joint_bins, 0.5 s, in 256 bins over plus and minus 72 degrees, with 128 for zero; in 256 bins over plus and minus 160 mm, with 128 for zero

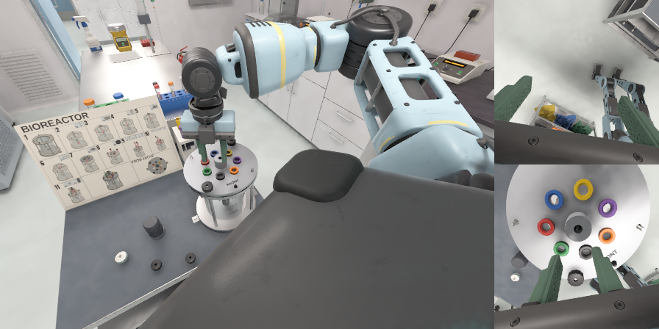R joints 134 57 -114 114 101 -82 103, 441 -291 266, 0 1 -100, -76 -65 0, 39. L joints 129 87 -79 126 -70 114 -136, 308 411 386, 0 0 -100, 0 -100 0, 110. Torso joints 461. Base. Head -49 45. Camera 132 -61 620, 46 -53 -71, -76 -65 0

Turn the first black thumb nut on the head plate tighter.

126 133 128 118 126 126 51 90 128 128 128 128 128 128 128 255 128 128 128 128 128 128
